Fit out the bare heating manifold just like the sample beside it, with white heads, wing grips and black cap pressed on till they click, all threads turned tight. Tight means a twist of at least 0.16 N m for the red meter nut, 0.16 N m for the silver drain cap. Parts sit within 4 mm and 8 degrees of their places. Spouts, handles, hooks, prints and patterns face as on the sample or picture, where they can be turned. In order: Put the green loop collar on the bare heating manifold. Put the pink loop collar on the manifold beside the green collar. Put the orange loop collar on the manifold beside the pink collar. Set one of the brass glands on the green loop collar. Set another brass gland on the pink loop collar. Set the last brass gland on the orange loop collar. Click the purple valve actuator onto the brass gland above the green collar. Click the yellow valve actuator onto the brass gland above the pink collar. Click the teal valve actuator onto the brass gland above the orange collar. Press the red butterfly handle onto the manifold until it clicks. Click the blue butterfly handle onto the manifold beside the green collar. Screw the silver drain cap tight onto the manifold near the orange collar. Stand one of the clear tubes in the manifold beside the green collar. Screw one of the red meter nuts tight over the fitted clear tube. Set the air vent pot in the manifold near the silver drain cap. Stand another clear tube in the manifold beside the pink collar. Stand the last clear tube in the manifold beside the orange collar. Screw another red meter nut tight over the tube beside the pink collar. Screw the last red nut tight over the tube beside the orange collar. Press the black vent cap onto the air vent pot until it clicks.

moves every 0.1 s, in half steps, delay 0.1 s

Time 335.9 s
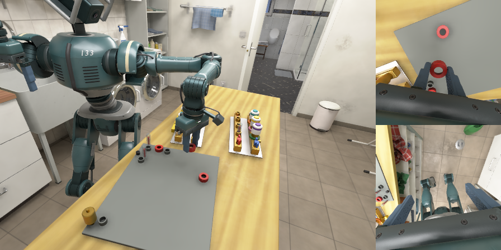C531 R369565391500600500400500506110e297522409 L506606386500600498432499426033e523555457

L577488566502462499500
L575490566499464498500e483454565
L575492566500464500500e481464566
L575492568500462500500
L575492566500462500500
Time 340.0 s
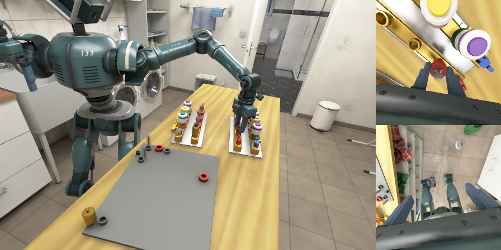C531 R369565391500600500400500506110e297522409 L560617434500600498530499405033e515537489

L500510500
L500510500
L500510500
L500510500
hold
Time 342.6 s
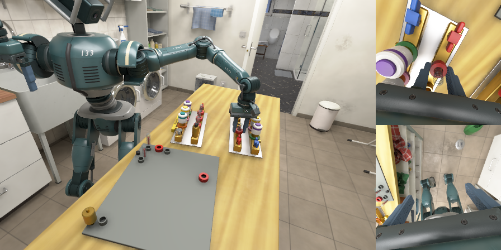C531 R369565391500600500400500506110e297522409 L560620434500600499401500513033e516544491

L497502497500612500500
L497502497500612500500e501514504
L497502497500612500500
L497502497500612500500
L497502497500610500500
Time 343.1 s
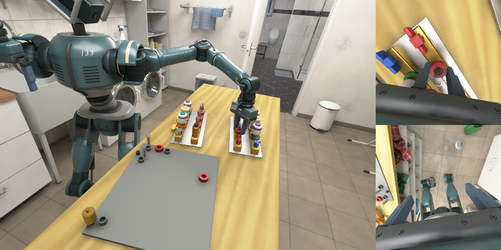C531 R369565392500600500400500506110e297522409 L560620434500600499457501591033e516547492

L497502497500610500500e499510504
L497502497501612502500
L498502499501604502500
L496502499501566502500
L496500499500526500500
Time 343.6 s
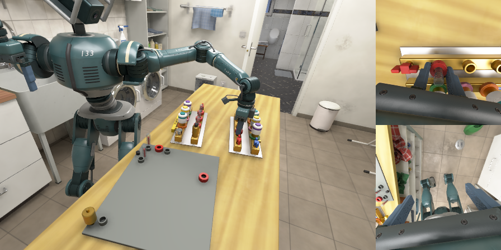C531 R369565391500600500400500506110e297522409 L560620434501600499549501587033e516548492

Le501506502
hold
L498500499501500502500
hold
hold
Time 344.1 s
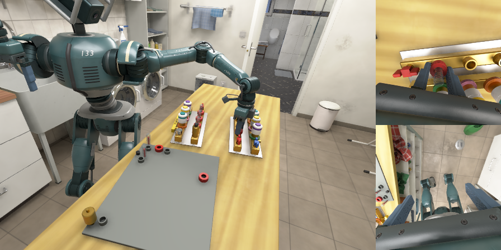C531 R369565391500600500400500506110e297522409 L560620434500600499553501585033e516549493

L498500499500498500510
hold
hold
hold
L500500500500492500500
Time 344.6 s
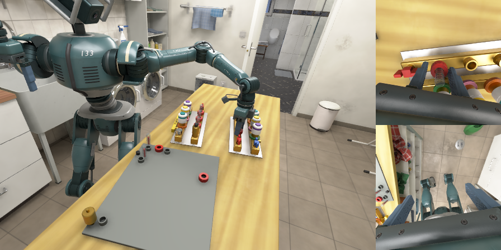C531 R369565391500600500400500506110e297522409 L560620433501600499553501585043e516549493

L500500500500454500500
L498500501500412500500
L500500500500390500500e501498498
L500500500498386501500
L500502500498384501500
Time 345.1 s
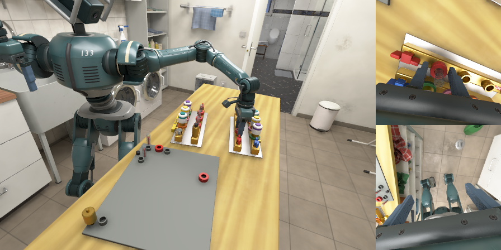C531 R369565391500600500400500506110e297522409 L560620433500600499493501600043e516548492

L501502502500384500500
L500500500500386500500e499494498
L500498500500386500500
L500500500500384500500
L500500500500384500500
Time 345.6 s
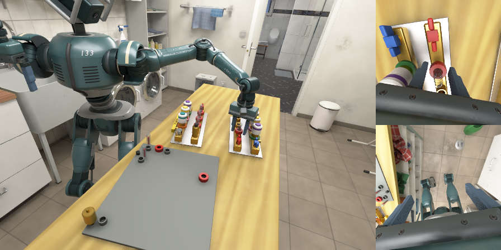C531 R369565391500600500400500506110e297522409 L560620433500600499411501545043e516546492

L500500500500384500500e499494498
L500500500500386500500
L500500500500386500500
L500500500500384500500
L500500500499384498500e499488496
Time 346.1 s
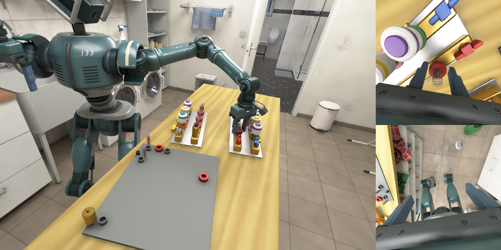C531 R369565391500600500400500506110e297522409 L559620433500600499416499446043e516543490

L501500502500384500500
L501500502500386500500
L500500500500386500500e498488494
L500500500500386500500
L500500500500386500500
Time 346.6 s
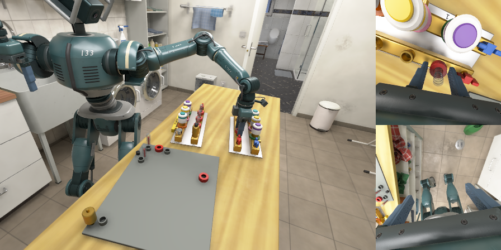C531 R369565391500600500400500506110e297522409 L559620433500600499504499400043e516539488

L500500500500384500500
L500500500500384500500e498486492
L500500500500384500500
L500500500500392500500
L500500500500432500500
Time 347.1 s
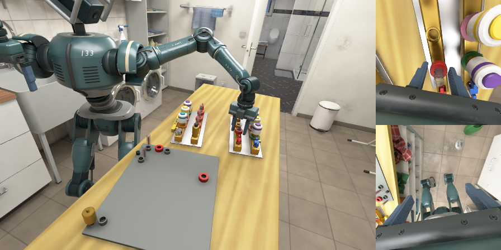C531 R369565391500600500400500506110e297522409 L560620433500600499588500453043e515535486

L500500500500474500500
hold
L500500500500500500460
L500500500500500500460
L500500500500500500462
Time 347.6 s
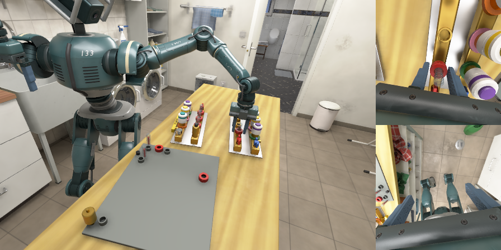C531 R369565391500600500400500506110e297522409 L560620433500600499596500472033e515533485

hold
L498500501500508500500
L498500501500544500500e501512510
L498500501500582500500
L498500501500604500500
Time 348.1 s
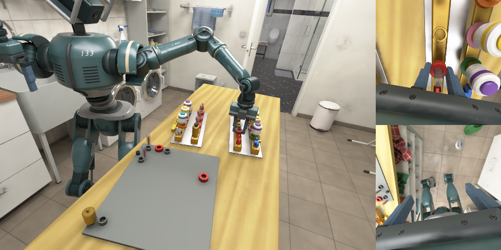C531 R369565391500600500400500506110e297522409 L560620433500600499589499454032e515534485

L498500501500608500500
L498500501500608500500e503520512
L498500501500608500500
L498500501500608500500
L498500501500608500500
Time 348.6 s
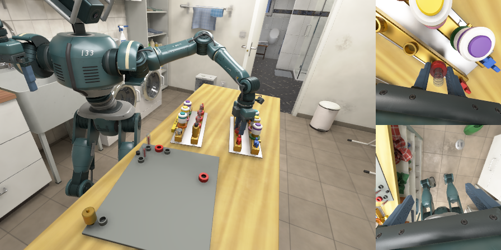C531 R369565391500600500400500506110e297522409 L560620434500600499512499401032e516538488

L498500499500608500500e502518508
L498500499500608500500
L498500499500608500500
L498500499500608500500
L498500499500608500500e502516506
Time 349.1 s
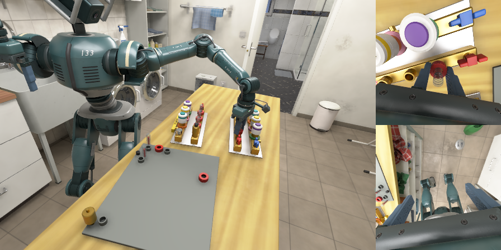C531 R369565391500600500400500506110e297522409 L560620434500600499425499434032e516542490

L498500499500608500500
L498500499500606500500
L498500499500606500500
L498500499500608500500e501512504
L498500499500608500500
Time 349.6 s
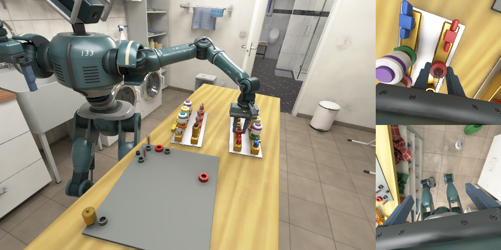C531 R369565391500600500400500506110e297522409 L560620434500600499403500524032e516544491

L498500499500608500500
L498500499500608500500e501514504
L498500499500608500500
L498500499500608500500
L498500499500608500500
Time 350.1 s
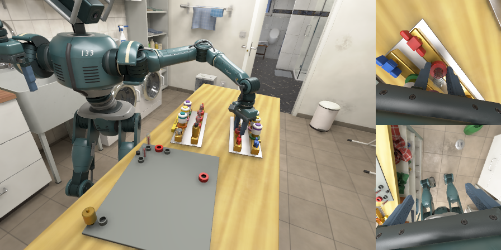C531 R369565391500600500400500506110e297522409 L560621434500600499465501594032e516547492

L498500499500608500500e499508504
L498500499500608500500
L498500499500600500500
L498500499500564500500e501508502
L498500499500526500500
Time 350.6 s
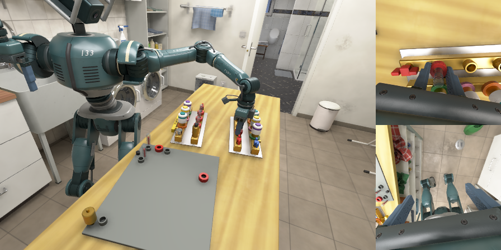C531 R369565391500600500400500506110e297522409 L560621434500600499553501585032e516549492

hold
hold
L498498499500500500511
hold
hold
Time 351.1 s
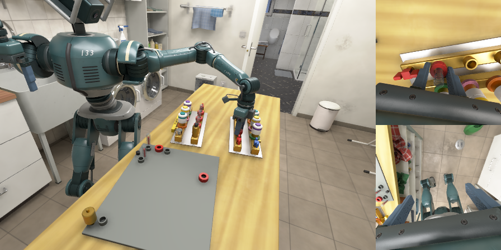C531 R369565391500600500400500506110e297522409 L560621434500600499558501582039e516550493

hold
L502500499500492500500
L500500500500456500500
L500500500500416500500
L500500500500396500500e499492498
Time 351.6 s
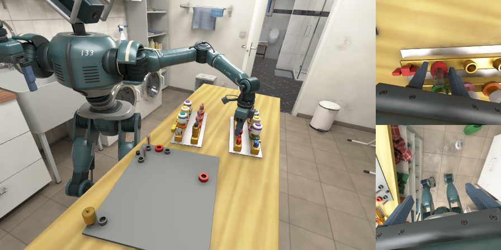C531 R369565391500600500400500506110e297522409 L559620433500600499539501592043e516549493

L500500500500394500500
L500502500500394500500e499494498
L500500500500392500500
L500500500500392500500e499494498
L500500500500392500500
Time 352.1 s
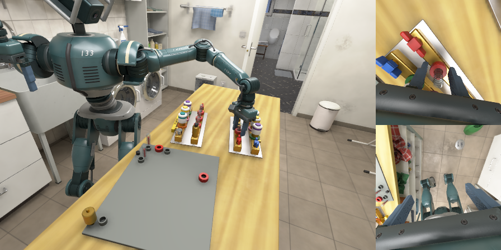C531 R369565391500600500400500506110e297522409 L560620433500600499447501585043e516547492

L500500500500392500500
L500500500500392500500e499492498
L500500500500394500500
L501500502500394500500
L500500500500392500500e499494498
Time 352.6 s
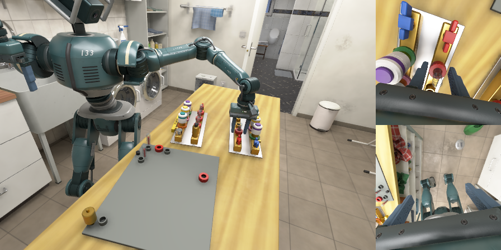C531 R369565391500600500400500506110e297522409 L559620433500600499401500514043e516545491

L500500500500392500500
L500500500500392500500
L500500500500394500500
L500500500500394500500e499490496
L500500500500394500500
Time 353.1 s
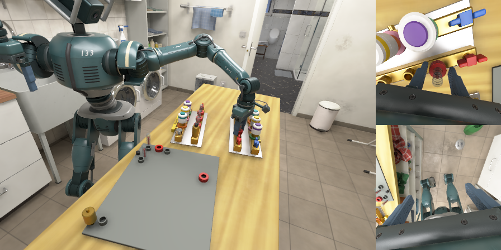C531 R369565391500600500400500506110e297522409 L559621433500600499440499420043e516542490

L500500500500392500500
L501500502502392499500e498488494
L501500502502394499500
L500500500500392500500
L500500500500392500500
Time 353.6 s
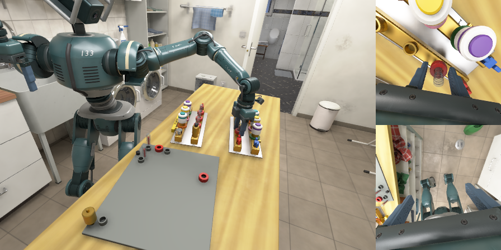C531 R369565391500600500400500506110e297522409 L560621434500600499522499402043e516539488

L500500500500392500500e498488494
L500500500500394500500
L500500500500400500500
L500500500500436500500
L500500500500474500500
